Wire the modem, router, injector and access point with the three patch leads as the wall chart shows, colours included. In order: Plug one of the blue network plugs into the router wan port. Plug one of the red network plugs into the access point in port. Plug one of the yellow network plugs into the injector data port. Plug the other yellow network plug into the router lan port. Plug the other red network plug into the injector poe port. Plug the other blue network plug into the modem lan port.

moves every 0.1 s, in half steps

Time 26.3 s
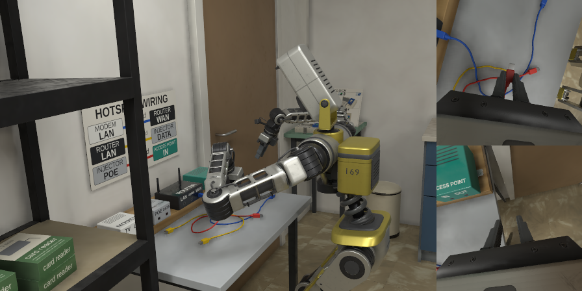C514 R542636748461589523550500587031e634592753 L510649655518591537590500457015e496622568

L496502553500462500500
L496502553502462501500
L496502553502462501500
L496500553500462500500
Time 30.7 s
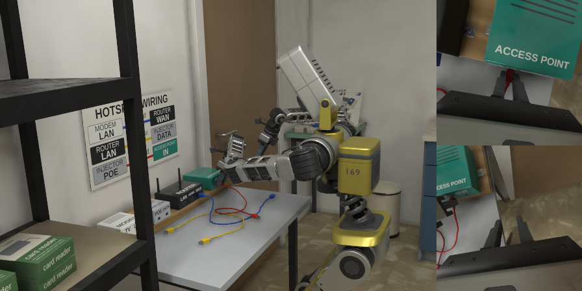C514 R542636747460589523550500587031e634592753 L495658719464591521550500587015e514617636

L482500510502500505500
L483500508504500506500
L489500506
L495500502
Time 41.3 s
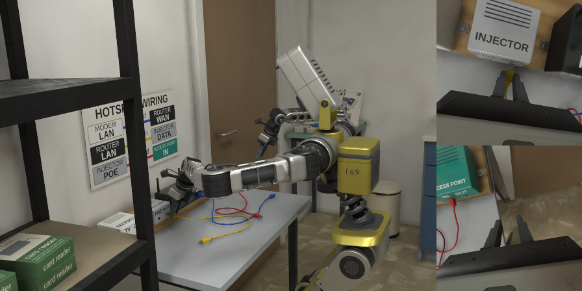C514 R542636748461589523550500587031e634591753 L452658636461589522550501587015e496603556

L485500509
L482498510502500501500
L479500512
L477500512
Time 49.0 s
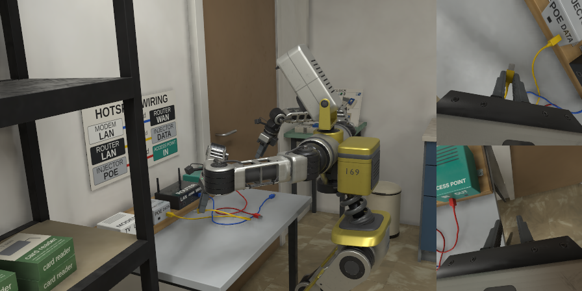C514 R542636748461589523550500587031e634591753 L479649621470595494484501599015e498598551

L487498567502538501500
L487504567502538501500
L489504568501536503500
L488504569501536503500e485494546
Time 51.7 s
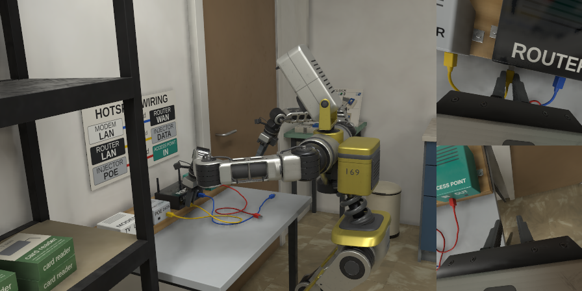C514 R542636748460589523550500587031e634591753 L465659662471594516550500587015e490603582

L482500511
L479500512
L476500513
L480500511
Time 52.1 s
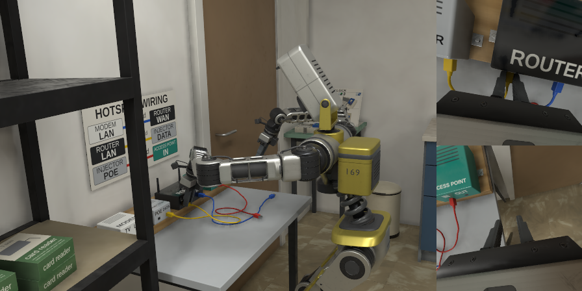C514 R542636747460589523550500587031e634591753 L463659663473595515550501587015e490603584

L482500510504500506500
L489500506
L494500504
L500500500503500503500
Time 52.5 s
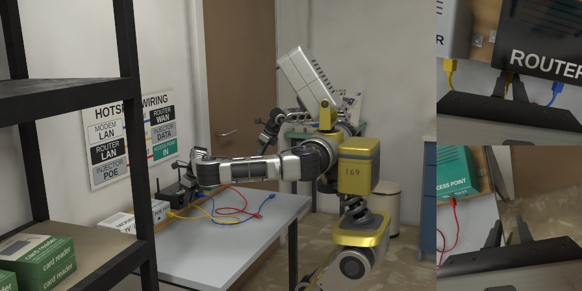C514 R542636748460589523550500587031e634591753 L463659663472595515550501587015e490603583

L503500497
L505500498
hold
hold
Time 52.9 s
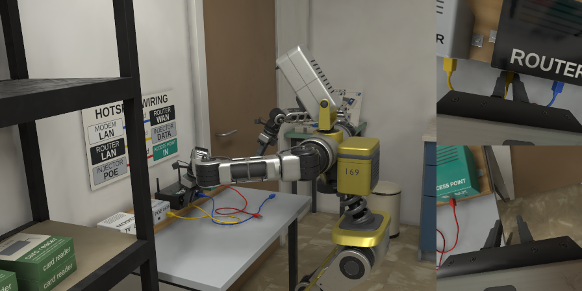C514 R542636748461589523550500587031e634591753 L463659663470594516550501587015e490603583

L505500498501500498516
hold
L501498498
hold
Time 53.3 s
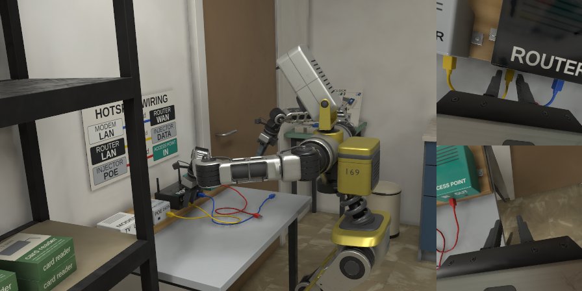C514 R542636748461589523550500587031e634591753 L464659663471594517550500587031e490603582

L501492498
L506478496
L519464493498502499500
L535456490494504493500
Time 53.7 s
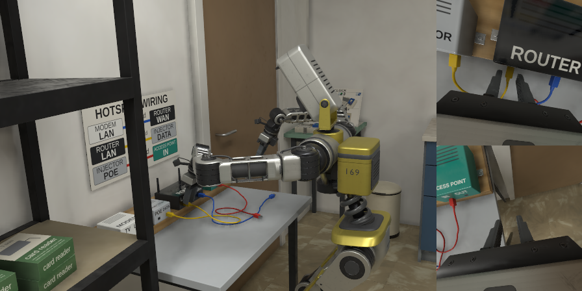C514 R542636748461589523550500587031e634591753 L465655662471594517550500587031e490601581

L557462491491506487500
L576480493488510479500e500480509
L587498493483514475500
L591506493481514474500
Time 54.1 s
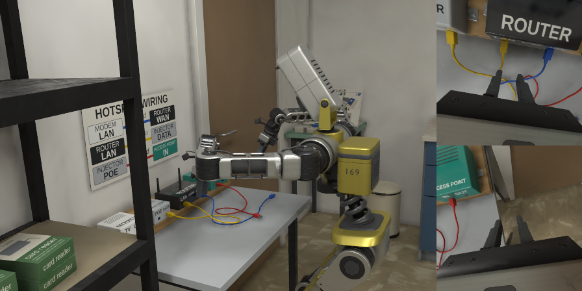C514 R542636748461589523550500587031e634591753 L481649660485599509556500583031e490597583

L596510493480514471500
L596508493478516472500
L594508492478516472500
L594508492479514475500
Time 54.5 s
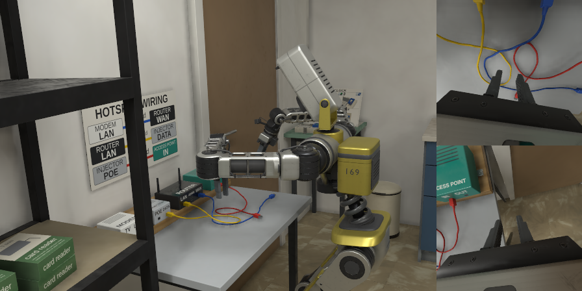C514 R542636748461589523550500587031e634591753 L501651658506600494566501575031e491598590

L592506491479514475500
L592506491476514476500
L581510491479512479500
L564514490483510484500
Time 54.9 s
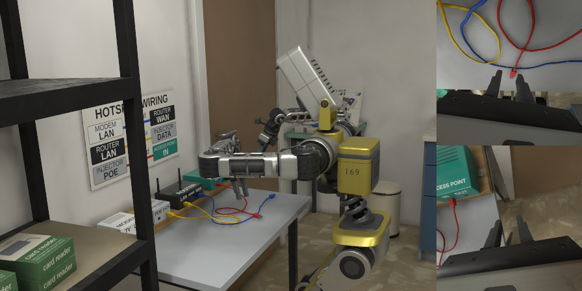C514 R542636748461589523550500587031e634591753 L519652657520596478572501569031e492601599

L544516491488506488500
L523514493
L508510497
hold
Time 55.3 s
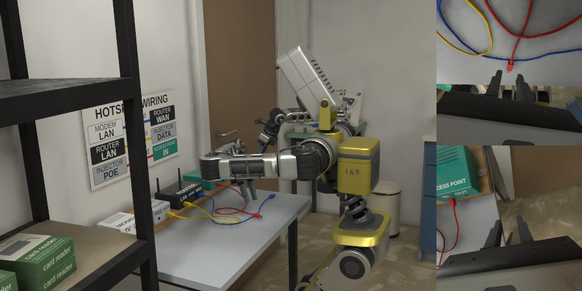C514 R542636748461589523550500587031e634591753 L527655655525592471575500566031e493604602

L500502500
hold
hold
L505510494
L512524488
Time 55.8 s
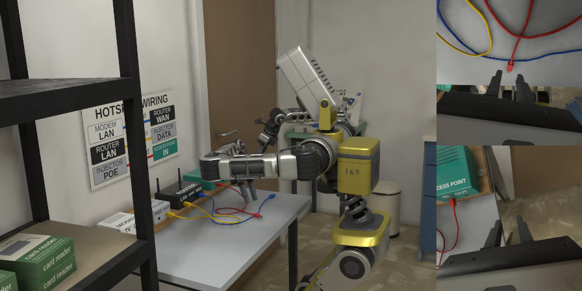C514 R542636748461589523550500587031e634591753 L527657654525592471575500566031e492605601

L519540482
L522550481
L515546487501502498500
L507536494
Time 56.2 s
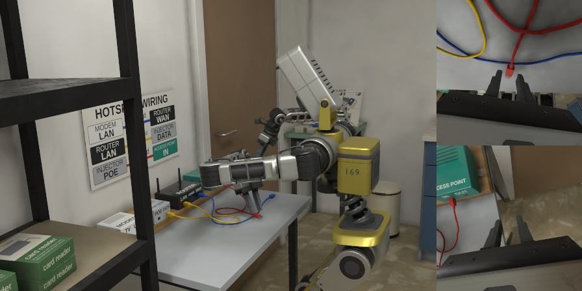C514 R542636748461589523550500587031e634591753 L531665651525592471575500566031e493610599

L503524499500500500500
L500514500
hold
L500502500
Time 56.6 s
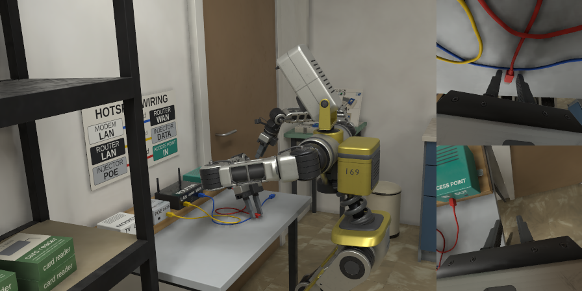C514 R542636748461589523550500587031e634591753 L531670651526592471575500566031e493611599

L500500500500500500469
hold
hold
hold
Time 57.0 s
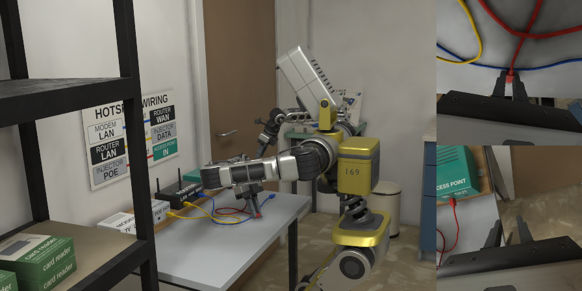C514 R542636748461589523550500587031e634591753 L531670651526592471575500566015e493612599

hold
hold
L500490500500502500500
L500478500500506500500
L498462499500514500500
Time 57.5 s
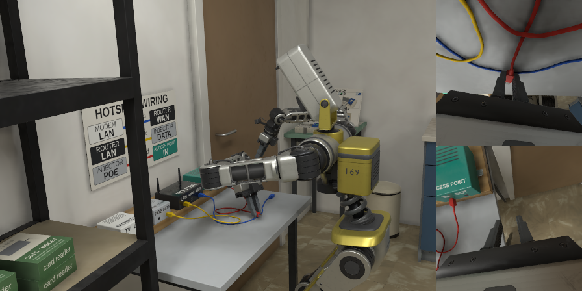C514 R542636748461589523550500587031e634591753 L531667651525592471576500565015e493610600

L493454497500520500500
L483456494500528500500e498464508
L476462491498534499500e498454508
L472468489498536499500e498454504
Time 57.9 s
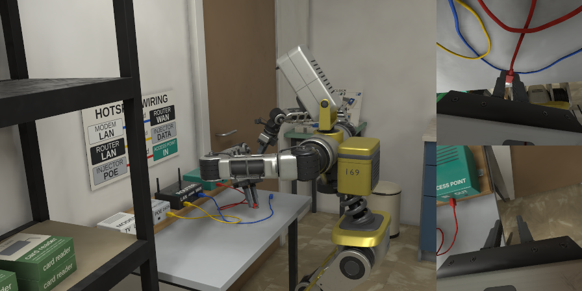C514 R542636748461589523550500587031e634591753 L529659650520592467586500551015e492603601

L470472489500536500500e501452503
Re500500500 L468474488500538500500e501450498
L468474488500538500500e503450497
L468474488497538501500e504452495
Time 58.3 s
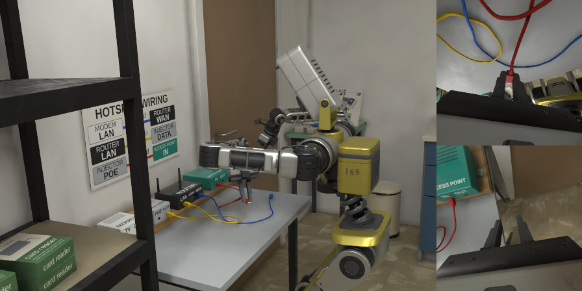C514 R542637748461589523550500587031e634591753 L521652647509592462598500522015e493592601

L467476489497538501500e506452496
L464484488500538500500e505458489
L462492487500538500500
L459498484500536500500
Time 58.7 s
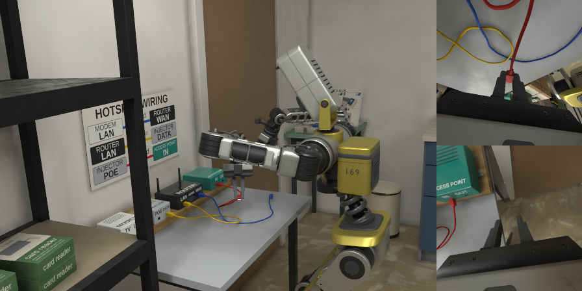C514 R542636748460589523550500587031e634591753 L514649644497592460600500493015e494584599

L457500483500538500500
L457500483499538502500
L459502484499538502500
L458502485500538500500
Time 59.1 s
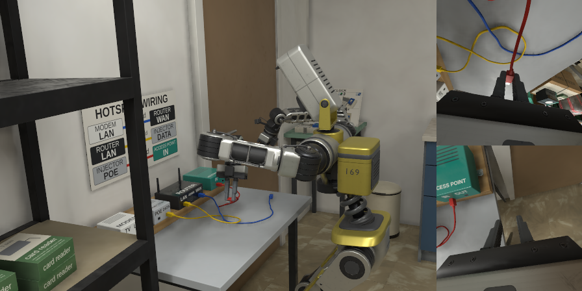C514 R542636748461589523550500587031e634591753 L506649641487592462595500469015e493584593

L458502485500538500500
L458500485499536502500
L458500485499538502500
L458502485500538500500
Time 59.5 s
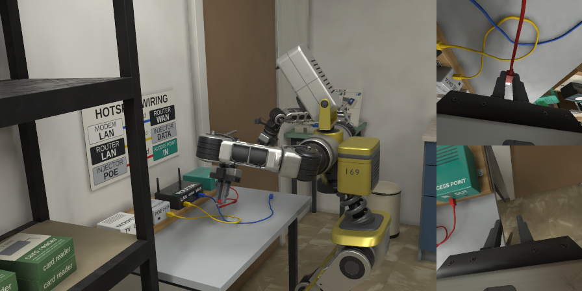C514 R542636748461589523550500587031e634591753 L495649637475591468580500440015e492584587

L459502484498538499500
L458502485500538500500
L458500485499538502500
L458500485499538502500
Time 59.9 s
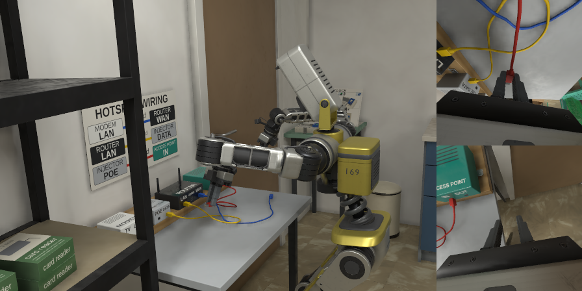C514 R542636748461589523550500587031e634591753 L486649634467591476560500420015e492585578

L460500486500538500500e506496459
L460502486500536500500
L460502486500538500500
L460502486500538500500e508514453
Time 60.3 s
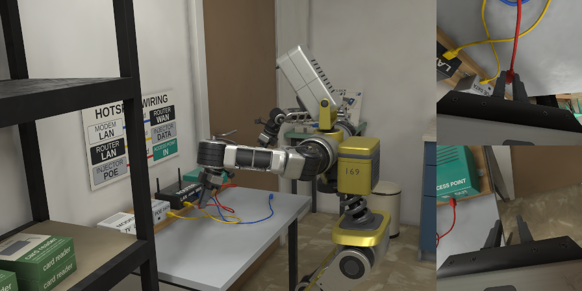C514 R542636748461589523550500587031e634591753 L478650631462591486535500406015e494585569

L460500486499538502500e509514456
L460502486499538502500
L462502487500538500500
L462502487500538500500
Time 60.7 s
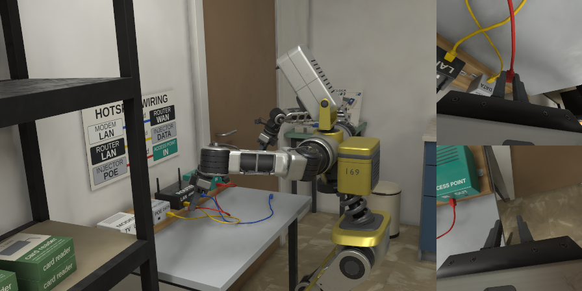C514 R542636748460589523550500587031e634591753 L469650628459591497507500400015e496587559

L462500487500538500500
L462502487499538502500
L462502487501538503500
L462502487502538501500
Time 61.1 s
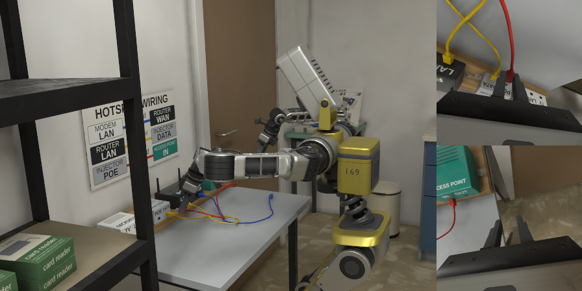C514 R542636748461589523550500587031e634591753 L461650625459591509478500402015e499590551

L463500485500536500500
L466502489500534500500
L468506492500530500500
L473516496499522502500
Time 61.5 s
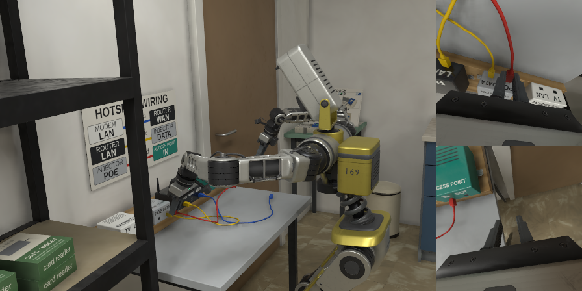C514 R542636748461589523550500587031e634591753 L453651623463591519455500411015e501592546

L479524502499512502500
L484528506
L486526507
L491520505
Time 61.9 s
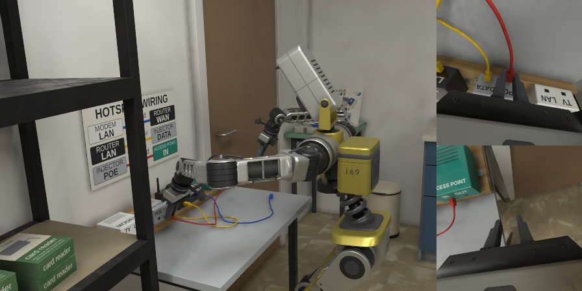C514 R542636748461589523550500587031e634591753 L450656624463591521450500413015e500594548

L494510504
L497504503
L499504502
L500502500
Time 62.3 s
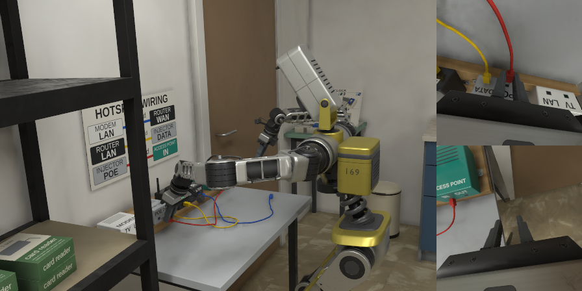C514 R542636748461589523550500587031e634591753 L448658624463590521450500413015e499594549

hold
hold
L494500504
L489500506501502498500
L486500507
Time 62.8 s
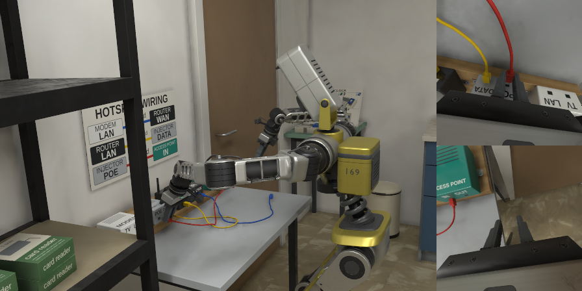C514 R542636748461589523550500587031e634591753 L447658625463591521450500414015e499594550

L486500507500500500500
L485500509
L484500510
L482498510
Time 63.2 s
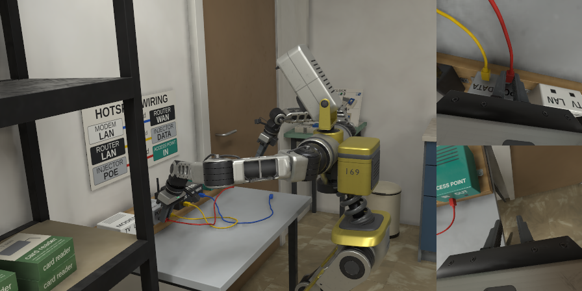C514 R542636748461589523550500587031e634591753 L444659627464591521450500413015e497594553

L482498511
L482498511503500503500e493496516
L479500512e493496515
hold
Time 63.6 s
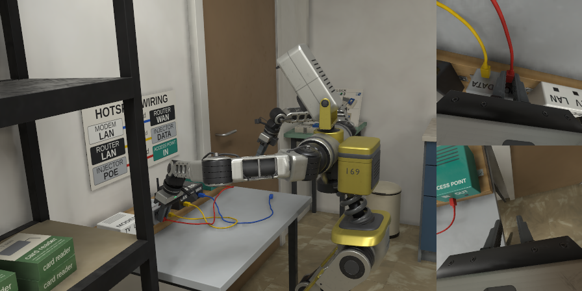C514 R542636747460589523550500587031e634591753 L442659628465591521450500413015e497593555

hold
L491500505
L497500501
L503498499
